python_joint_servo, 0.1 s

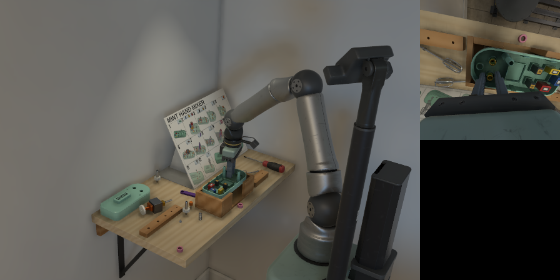R joints 41 27 24 109 -14 47 -25, 489 -178 82, 0 0 -100, -25 97 0, 21. Torso joints 528. Base. Camera -376 1331 1080, 48 -75 -44, -83 -55 4
arm.servo_j([0.710, 0.469, 0.411, 1.894, -0.243, 0.825, -0.428])
arm.gripper.move(0.021)
torso.move(0.528)
base.move(0.000, 0.000, 0.000)

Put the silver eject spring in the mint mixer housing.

arm.servo_j([0.712, 0.464, 0.412, 1.893, -0.240, 0.831, -0.430])
arm.gripper.move(0.027)
